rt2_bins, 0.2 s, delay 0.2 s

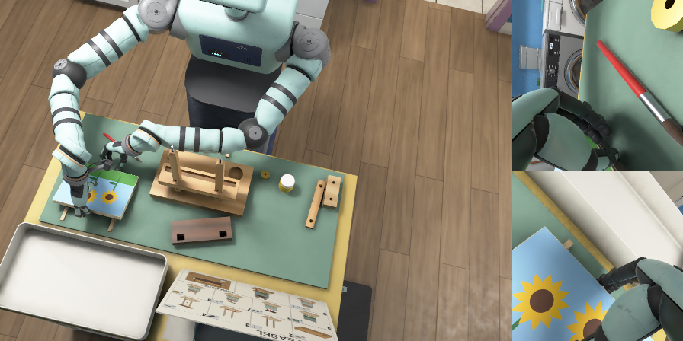R 637 -284 63, -31 1 -95, 95 -2 -31, 76, tips 13 -5 105, 20 84 106, 5 85 106. L 516 -269 28, 50 -15 -85, 28 96 -1, 13, tips 14 -27 104, 20 -52 105, 6 -54 106. Base. Camera 999 161 1312, -41 -1 -91, -21 97 9

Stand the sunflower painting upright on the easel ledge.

0 124 128 138 128 128 128 20 128 128 128 128 128 128 128 128 128 127 128 128 128 128 128 208 127 129 128 128 128 128 128 129 128 128 128 128
